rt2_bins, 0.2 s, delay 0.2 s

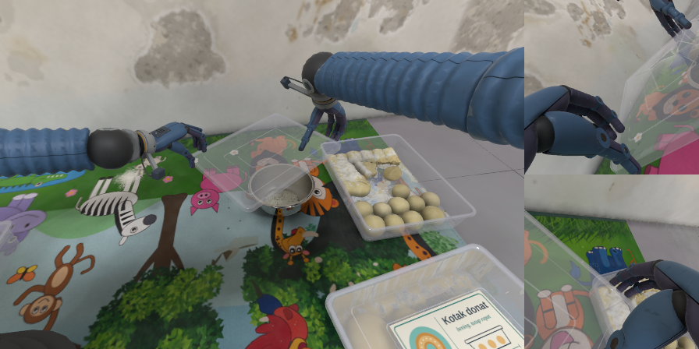R 784 -560 140, -2 20 -98, 57 -80 -17, 116, tips 15 -27 139, 23 111 142, 6 111 142, -11 111 137. L 780 -207 140, 37 -32 -87, -64 59 -49, 39, tips 16 -11 144, 23 -66 142, 6 -65 142, -10 -66 137. Camera 186 -344 572, 74 -6 -67, -12 -99 -5

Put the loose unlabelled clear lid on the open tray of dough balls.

0 127 107 127 129 127 145 17 128 128 128 128 128 128 128 128 128 128 128 128 102 103 127 129 128 118 204 128 127 128 128 128 128 128 128 128 128 128 128
